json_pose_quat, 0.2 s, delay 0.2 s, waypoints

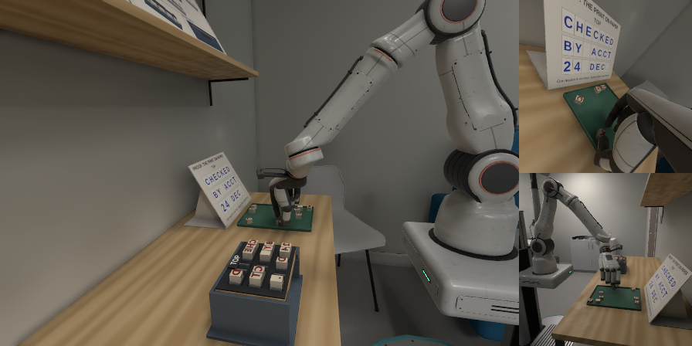R 551 -106 23, 3 -5 -100, 43 -90 5, 9, tips 24 45 154, 25 89 157, 9 62 105, -14 57 94, -30 56 85. Base. Camera 418 679 379, 24 -94 -24, -97 -24 -3
{"arm": {"position": [0.551, -0.106, 0.023], "rotation": [0.026, 0.974, 0.223, 0.008], "gripper": 0.009, "thumb": [0.024, 0.045, 0.154], "index": [0.025, 0.089, 0.157], "middle": [0.009, 0.062, 0.105], "ring": [-0.014, 0.057, 0.094], "little": [-0.030, 0.056, 0.085]}, "base": [0.000, 0.000, 0.000]}

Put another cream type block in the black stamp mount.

{"arm": {"position": [0.551, -0.106, 0.013], "rotation": [0.029, 0.973, 0.227, 0.009], "thumb": [0.024, 0.045, 0.155], "index": [0.025, 0.088, 0.156], "middle": [0.009, 0.062, 0.104], "ring": [-0.014, 0.057, 0.093]}}
